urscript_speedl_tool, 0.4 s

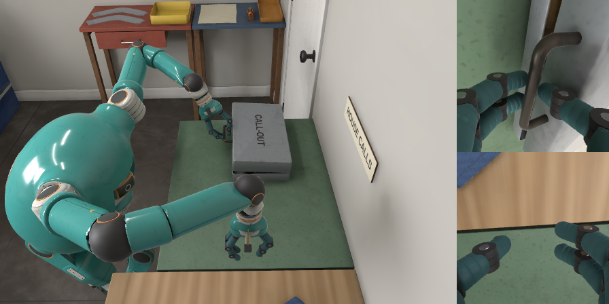R 32 858 585, 0 100 -1, -100 0 2, 40, tips 0 -29 145, 12 28 147, -12 28 147. L -34 934 1182, 48 85 -23, 88 -46 12, 9, tips 0 13 146, 12 -12 147, -12 -13 147. Base. Camera 1014, -1 66 75, 100 2 0

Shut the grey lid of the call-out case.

speedl(in_tool([0.000, 0.000, 0.000, 0.00, 0.00, 0.00]), a=5) # right
rq_move(174) # right
set_thumb([0.000, 0.000, 0.000]) # right
set_index([0.000, 0.000, 0.000]) # right
set_middle([0.000, 0.000, 0.000]) # right
speedl(in_tool([0.010, -0.025, 0.028, 0.00, 0.00, 0.00]), a=5) # left
rq_move(241) # left
set_thumb([0.000, 0.000, 0.000]) # left
set_index([0.000, 0.000, 0.000]) # left
set_middle([0.000, 0.003, 0.000]) # left
set_base([0.000, 0.000, 0.000])
